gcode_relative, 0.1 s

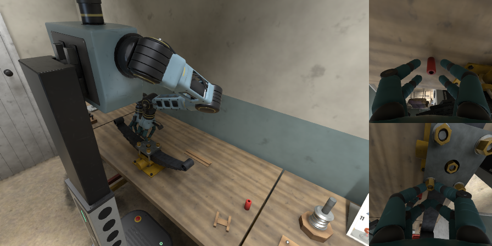R 238 62 151, -5 24 -97, -98 -20 0, 10, tips 17 -13 130, 19 13 131, -19 5 127, -19 -5 127. L 284 209 69, -29 -5 -96, 17 -99 0, 36, tips 19 26 131, 19 -26 131, -19 -26 131, -19 25 131. Base. Camera -245 -627 740, 64 56 -52, 66 -75 2

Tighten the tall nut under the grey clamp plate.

T1 G91 G1 X0.4 Y-0.7 Z1.0 A0.0 B0.0 C0.0 S0.0
T1 M100 (thumb) -1.0 -14.0 6.0
T1 M100 (index) 0.0 21.0 11.0
T1 M100 (middle) 0.0 15.0 9.0
T1 M100 (ring) 0.0 -16.0 8.0
